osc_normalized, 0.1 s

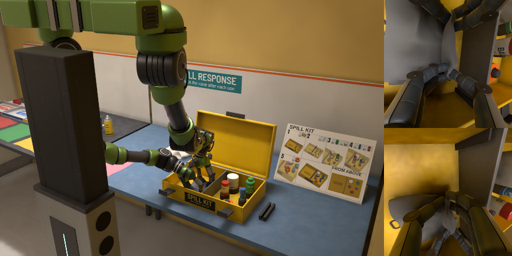R 568 -102 859, -7 -43 -90, 0 -90 43, 0, tips 0 -11 144, 12 4 146, -12 4 146. L 472 -101 858, 27 -42 -87, -1 -90 43, 0, tips 0 9 144, 12 -7 145, -12 -6 145. Base. Camera -686 -817 1736, 78 50 -38, 54 -84 -1

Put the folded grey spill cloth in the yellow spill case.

[0.000, 0.000, 0.000, 0.000, 0.000, 0.000, 1.00, 0.000, -0.020, 0.011, 0.000, 0.027, 0.010, 0.000, 0.025, 0.009, 0.000, 0.000, 0.000, 0.000, 0.000, 0.000, 1.00, 0.000, 0.022, 0.016, 0.000, -0.013, 0.007, 0.000, -0.021, 0.011, 0.000, 0.000, 0.000]
